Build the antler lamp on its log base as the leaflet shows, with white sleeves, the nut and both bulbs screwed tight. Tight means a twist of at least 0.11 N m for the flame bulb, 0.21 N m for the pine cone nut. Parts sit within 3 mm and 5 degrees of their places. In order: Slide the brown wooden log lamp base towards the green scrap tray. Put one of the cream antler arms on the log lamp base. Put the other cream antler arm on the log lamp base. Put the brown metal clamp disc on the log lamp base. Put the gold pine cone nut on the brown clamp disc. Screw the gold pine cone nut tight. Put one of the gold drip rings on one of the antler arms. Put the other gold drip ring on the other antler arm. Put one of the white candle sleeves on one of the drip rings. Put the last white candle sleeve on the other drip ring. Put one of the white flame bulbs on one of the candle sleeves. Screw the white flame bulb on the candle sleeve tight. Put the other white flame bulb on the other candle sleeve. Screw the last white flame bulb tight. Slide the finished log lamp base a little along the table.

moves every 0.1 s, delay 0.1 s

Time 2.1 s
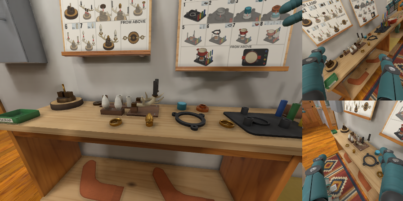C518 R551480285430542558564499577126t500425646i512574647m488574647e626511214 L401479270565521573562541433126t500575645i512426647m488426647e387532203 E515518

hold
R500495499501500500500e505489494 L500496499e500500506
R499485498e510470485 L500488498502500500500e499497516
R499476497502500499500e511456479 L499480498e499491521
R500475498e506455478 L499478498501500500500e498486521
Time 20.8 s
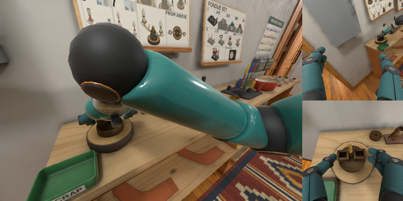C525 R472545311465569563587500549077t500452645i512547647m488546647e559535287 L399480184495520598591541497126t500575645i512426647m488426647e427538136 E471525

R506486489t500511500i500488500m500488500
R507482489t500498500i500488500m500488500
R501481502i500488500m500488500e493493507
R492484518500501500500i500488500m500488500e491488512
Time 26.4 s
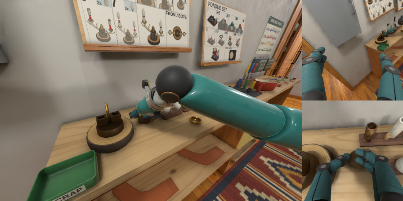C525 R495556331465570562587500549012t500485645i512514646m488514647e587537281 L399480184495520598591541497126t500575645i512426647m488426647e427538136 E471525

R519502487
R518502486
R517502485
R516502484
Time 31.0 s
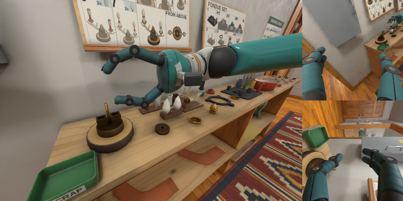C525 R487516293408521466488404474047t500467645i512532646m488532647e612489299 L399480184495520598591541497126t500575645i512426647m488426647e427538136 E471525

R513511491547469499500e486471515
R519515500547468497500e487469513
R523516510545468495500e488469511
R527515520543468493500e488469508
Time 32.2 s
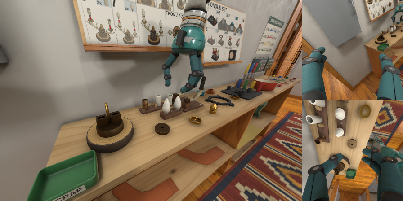C525 R525522326487599497570507429047t500467645i512532646m488532647e603455305 L399480184495520598591541497126t500575645i512426647m488426647e427538136 E471525

R530474536518489484500e499483496
R528472531516491485500e499486496
R525474526513493486500e500488496
R521476521511495488500e500489496
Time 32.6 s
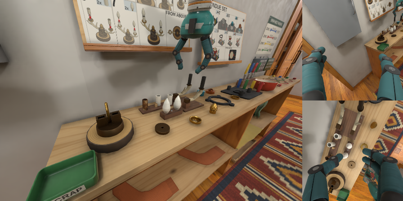C525 R539510342509597522582506443047t500467645i512532646m488532647e603448303 L399480184495520598591541497126t500575645i512426647m488426647e427538136 E471525

R517482516508497490500e499493498
R512486511506498493500e500494498
R508490507504499495500
R504495503
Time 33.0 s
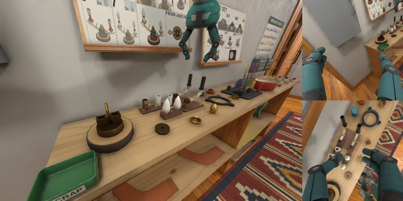C525 R546503349520592533585501448047t500467645i512532646m488532647e603444301 L399480184495520598591541496126t500575645i512426647m488426647e427538136 E471525

hold
R500500500
hold
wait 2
Re501510503
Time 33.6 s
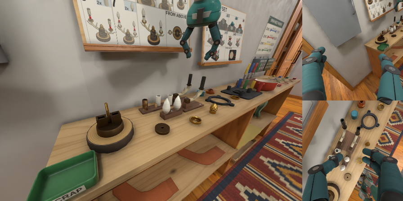C525 R546502349521592534585500448047t500467645i512532646m488532647e603444301 L399480184495520598591541497126t500575645i512426647m488426647e427538136 E471525

Re501516505
Re501517505
Re501516504
Re501516504
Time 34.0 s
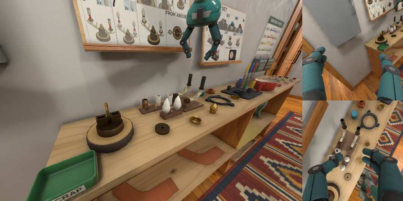C525 R546502349521592534585500448047t500467645i512532646m488532647e604449303 L399480184495520598591541497126t500575645i512426647m488426647e427537136 E471525

Re500517504
Re499519505
Re499518504
Re498520505
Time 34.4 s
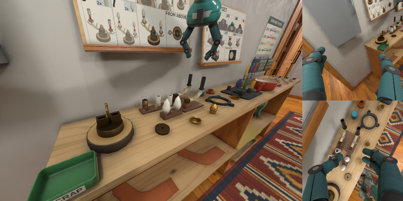C525 R546502349521592534585500448047t500467645i512532646m488532647e604456304 L399480184495520598591541497126t500575645i512426647m488426647e427538136 E471525

Re498520504
Re496522505
Re496520504
R501501500
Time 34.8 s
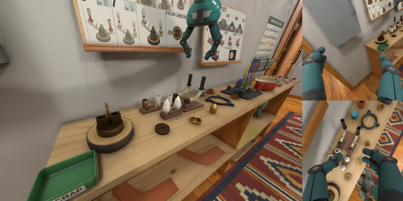C525 R546502349520592534585500448047t500467645i512532646m488532647e603465306 L399480184495520598591541497126t500575645i512426647m488426647e427537136 E471525

hold
R500500500
hold
hold
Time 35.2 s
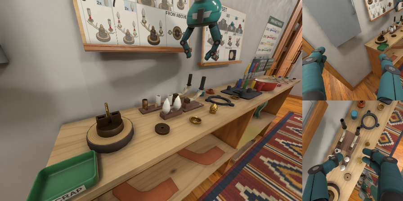C525 R546502349521592534585500448047t500467645i512532646m488532647e603468307 L399480184495520598591541497126t500575645i512426647m488426647e427538136 E471525

R502505504502501499500
R505512509504503498500e504496498
R509523517508505496500e504493497
R513530523512508494500e501501499
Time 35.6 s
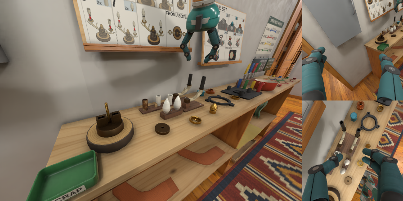C525 R548505352524590537584500445047t500467645i512532646m488532647e603467307 L399480184495520598591541497126t500575645i512426647m488426647e427537136 E471525

R515535526515511492500
R515537525516513489500
R512531518516517485500e475520512
R508524509515520483500e464512516
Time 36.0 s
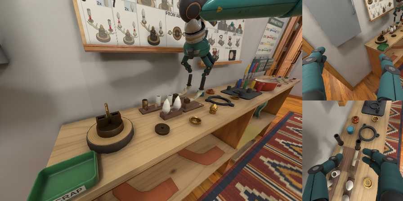C525 R555522364548573549570502429047t500467645i512532646m488532647e597474309 L399481184495520598591541497126t500575645i512426647m488426647e427538136 E471525

R503516502513519483500e460504515
R501512499510517484500e457494514
R500506499507514488500e463487510
R501505499504509491500e473489506
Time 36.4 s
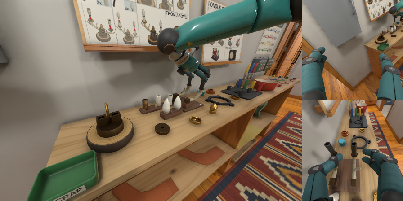C525 R557526364572553545553500415047t500467645i512532646m488532647e585473314 L399480184495520598591541497126t500575645i512426647m488426647e427537136 E471525

R501501499502505495500e485493502
hold
R501501500500500500500
hold
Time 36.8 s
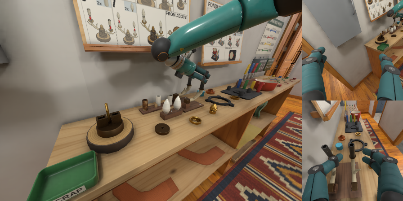C525 R558527364578547541547500412047t500467645i512532646m488532647e577470316 L399480184495520598591541497126t500575645i512426647m488426647e427538136 E471525

Rt500502500i500499500m500498500
R502501501t500510500i500490500m500490500
R505504503t500505499i500497500m500496499e501497500
R509507506t500501500m500499500e501494500
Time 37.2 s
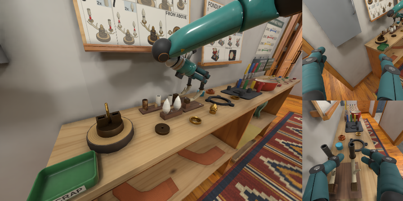C525 R558527364578547542547500412037t500473646i512527646m488527647e577470316 L399480184495520598591541497126t500575645i512426647m488426647e427538136 E471525

R513509509t500504500i500495500m500496500e502493500
R514510509i500496500e502493500
R512509508i500495500e502496499
R508506506t500506499i500496499m500495499
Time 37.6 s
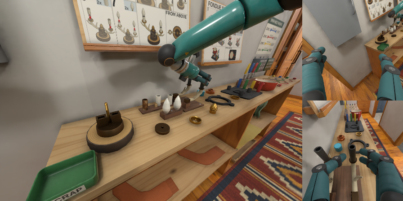C525 R564531368578547541547500412030t500477645i512524646m488523647e578468316 L399480184495520598591541497126t500575645i512426647m488426647e427537136 E471525

R506504504t500501500i500500501m500499500
R503504502t500499500i500499500
hold
Ri500499500
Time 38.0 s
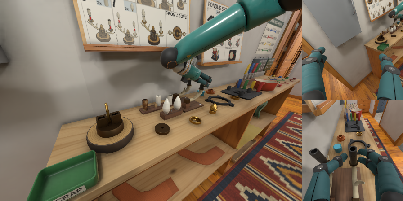C525 R566533369578547541547500412027t500478645i512522646m488521646e578468315 L399480184495520598591541497126t500575645i512426647m488426647e427538136 E471525

hold
Rt500501500i500499500m500499500
Rt500504500i500495500m500495500
hold
Rt500504500i500495500m500495500
Rt500504500i500495500m500495500
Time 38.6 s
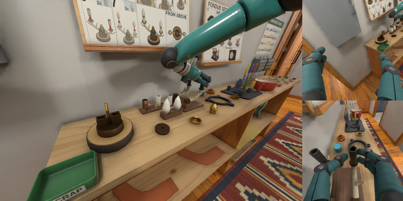C525 R566533369578547541547500412020t500481645i512518647m488517647e578468315 L399480184495520598591541497126t500575645i512426647m488426647e427538136 E471525

Rt500504500i500495500m500495500
Rt500504500i500495500m500499500
Rt500501500i500499500m500498500
R500500500t500511495i500492496m500490496
Rt500521490i500484493m500482493
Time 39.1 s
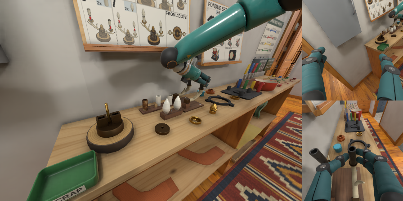C525 R566533369578547541547500412014t500483646i512514647m488516647e578468316 L399480184495520598591541497126t500575645i512426647m488426647e427538136 E471525

Rt500526486i500479490m500478490
Ri500480491
hold
hold
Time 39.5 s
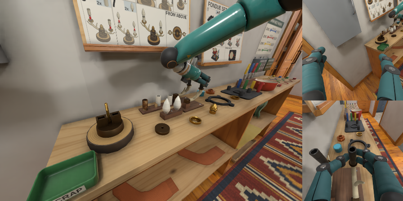C525 R566533369578547541547500412010t500486644i512512646m488514646e578468315 L399480184495520598591541497126t500575645i512426647m488426647e427538136 E471525

R500498500m500478490
R500494500500500501500
R500487500499500502500
R501481500499499503500
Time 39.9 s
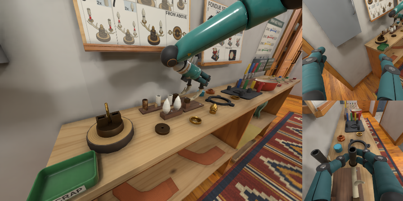C525 R566531369577548541547500412010t500486644i512512646m488514646e579467315 L399480184495520598591541497126t500575645i512426647m488426647e427538136 E471525

R500476499498497504500
R498472498498493503500
R491470493499484502500
R483470487500476501500
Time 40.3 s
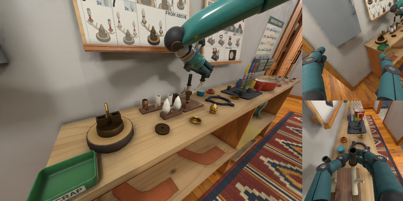C525 R564519368569553549558500419010t500486644i512512646m488514647e587458312 L399480184495520598591541497126t500575645i512426647m488426647e427538136 E471525

R476469481500473500500
R470470479500473499500
R465470477500474499500
R463471477500475500500
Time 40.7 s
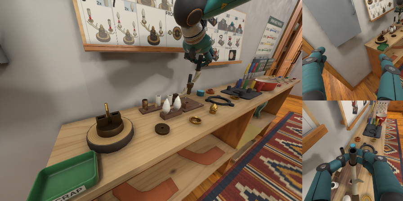C525 R551506360544553573585500448010t500486644i512512646m488514647e595450308 L399480184495520598591541497126t500575645i512426647m488426647e427538136 E471525

R462472477500476500500e505483493
R462473477499476500500e503483493
R461474478499475500500e504486493
R461476480500475500500e505489494
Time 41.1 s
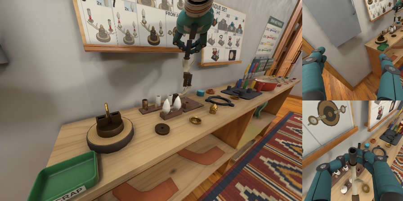C525 R535495351519553583598500478010t500486644i512512646m488514647e596445305 L399481184495520598591541497126t500575645i512426647m488426647e427538136 E471525

R461477481500474500500e505491494
R461478481500474500500e507491494
R462480482500474500500e507493494
R462481482500473500500e508494493
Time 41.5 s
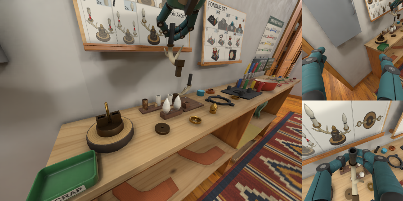C525 R515484342482553583598499521010t500486644i512512646m488514647e599439302 L399480184495520598591541497126t500575645i512426647m488426647e427537136 E471525

R462485483499472500500e508497494
R462488483499472500500e507499496
R463492483499472500500e504499497
R463492483500472501500
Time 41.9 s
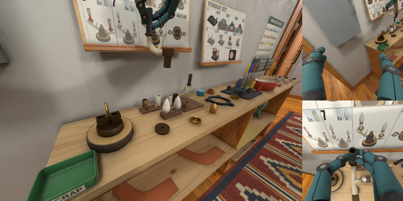C525 R498479334450554568581499559010t500486644i512512646m488514647e601438301 L399480184495520598591541497126t500575645i512426647m488426647e427538136 E471525

R463497483500471501500
R464501483500471500500
R464504482500471500500
R463507480499472500500e485500508
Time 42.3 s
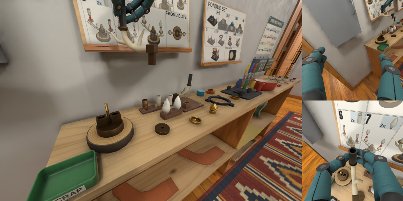C525 R481478325426553542549499587010t500486644i512512646m488514647e599440302 L399480184495520598591541497126t500575645i512426647m488426647e427538136 E471525

R463510478499473500500e479500510
R462513476500473500500e473501512
R463518475500474500500e469504513
R462521473500475501500e465512516
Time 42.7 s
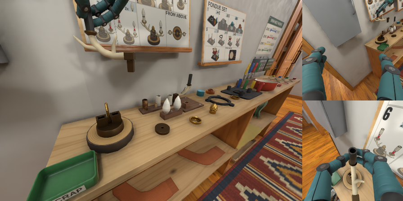C525 R465484314416554509511500599010t500486644i512512646m488514647e587440307 L399480184495520598591541497126t500575645i512426647m488426647e427538136 E471525

R463525472500475501500t500523488m500477489e464525518
R466531472500476500500
R470530475501477500500
R474534478500478500500
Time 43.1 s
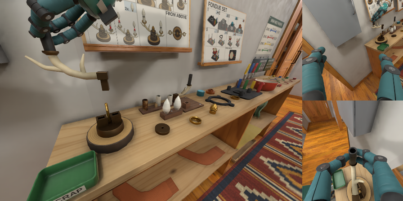C525 R449497302418553480476500597010t500486644i512512646m488514647e572455315 L399480184495520598591541497126t500575645i512426647m488426647e427538136 E471525

R479531483500481501500
R485528488500484501500
R491520493501489500500
R495513496500493500500
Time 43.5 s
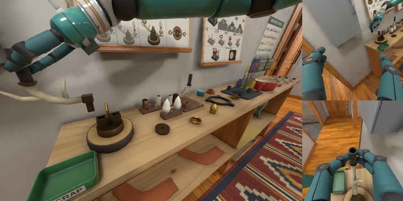C525 R443508296425553461454500589010t500486644i512512646m488514647e561473317 L399480184495520598591541497126t500575645i512426647m488426647e427538136 E471525

R498505498
R500502500500499500500
hold
hold
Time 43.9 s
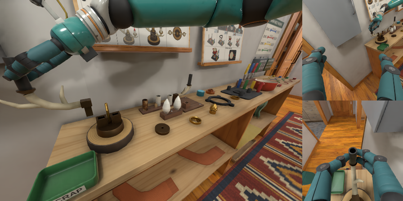C525 R442510296426553458451500587010t500486644i512512646m488514647e560475317 L399480184495520598591541497126t500575645i512426647m488426647e427538136 E471525

R503501502501501500500
R507503506
R510504509502502500500
R511505510502502501500
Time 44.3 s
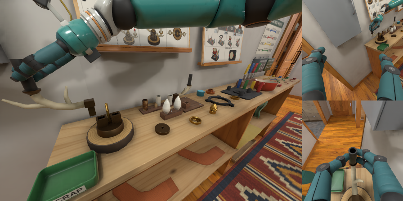C525 R444511297425553460452499588010t500486644i512512646m488514647e562475317 L399480184495520598591541497126t500575645i512426647m488426647e427538136 E471525

R508505507
R505505503
R501502501
hold
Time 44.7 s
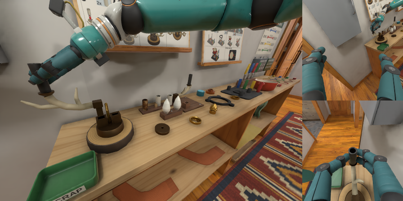C525 R447513300424553461453497588010t500486644i512512646m488514647e566477317 L399480184495520598591541497126t500575645i512426647m488426647e427538136 E471525

hold
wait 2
R500502499
R500504499500501500500
R500505500
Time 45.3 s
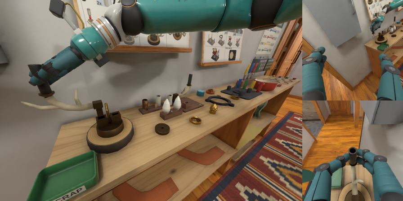C525 R447513300424553461453497588010t500486644i512512646m488514647e565477317 L399480184495520598591541497126t500575645i512426647m488426647e427538136 E471525

R500505501
R500505500
R500505500
R500505500
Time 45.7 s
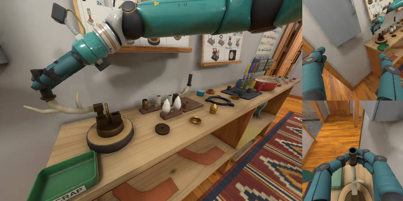C525 R447516300424553462454497589010t500486644i512512646m488514646e565478316 L399480184495520598591541497126t500575645i512426647m488426647e427538136 E471525

R500505500
R500505500
R500505500
R500505500t500522489m500476488
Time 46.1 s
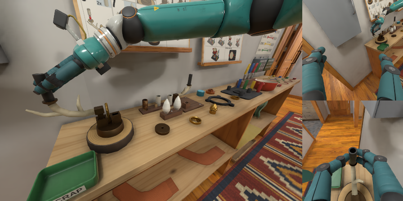C525 R447518300424553462454497589010t500486644i512512646m488514646e565480316 L399480184495520598591541497126t500575645i512426647m488426647e427538136 E471525

R500505500
R500506500
R500505500e500500500
R500505500e499500501
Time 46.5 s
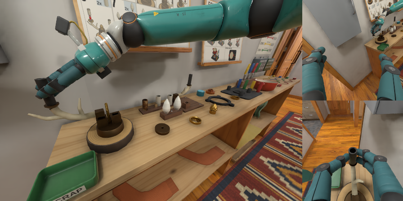C525 R447520300424553462454497589010t500486644i512512646m488514646e565481316 L399480184495520598591541497126t500575645i512426647m488426647e427538136 E471525

R500504501e500501500
R500505500
hold
hold
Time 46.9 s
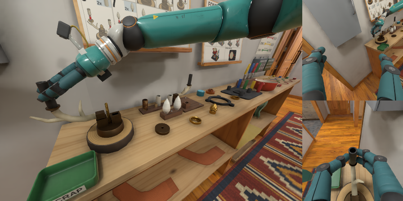C525 R446522300424553462454497589010t500486644i512512646m488514646e565481316 L399480184495520598591541497126t500575645i512426647m488426647e427538136 E471525

R501502501
hold
hold
R500500500
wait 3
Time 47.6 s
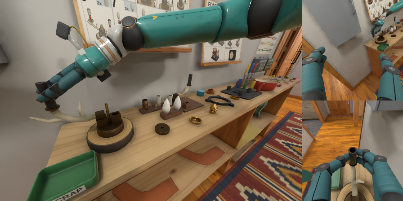C525 R446522300424553462454497589010t500486644i512512646m488514646e565481316 L399480184495520598591541497126t500575645i512426647m488426647e427538136 E471525

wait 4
Rt500516493i500486494m500483492
R501501501t500505498i500496498m500495498
R501502501t500499500i500501500m500501500
R501502501t500498500i500502500m500502500
Rt500497500i500503500m500503500
Rt500496500i500505500m500505500
Rt500494500i500508500m500506500
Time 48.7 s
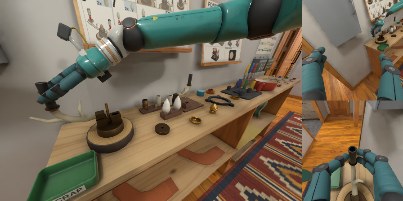C525 R447523300424553462454497589016t500483645i512515646m488516647e565482316 L399480184495520598591541497126t500575645i512426647m488426647e427538136 E471525

Ri500506500
Rt500498501
Ri500501500
hold
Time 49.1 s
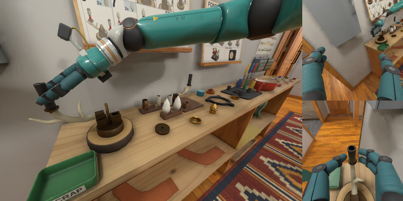C525 R447522300424553462454497589027t500477645i512522646m488522647e565482316 L399480184495520598591541497126t500575645i512426647m488426647e427538136 E471525

hold
hold
Rt500499500
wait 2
R503499501
R506498503
R512494507
R518490509
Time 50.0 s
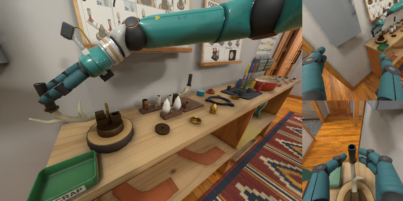C525 R448522301424553462454497589028t500477646i512522646m488522647e566481316 L399480184495520598591541497126t500575645i512426647m488426647e427538136 E471525

R518488509
R516488508
R512490506
R508492504
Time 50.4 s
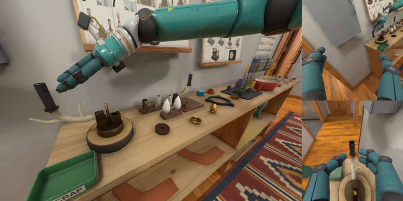C525 R456517304424553462454497589028t500477646i512522646m488522647e573479316 L399480184495520598591541497126t500575645i512426647m488426647e427538136 E471525

R504495502
hold
R500500500
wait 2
Re500509499
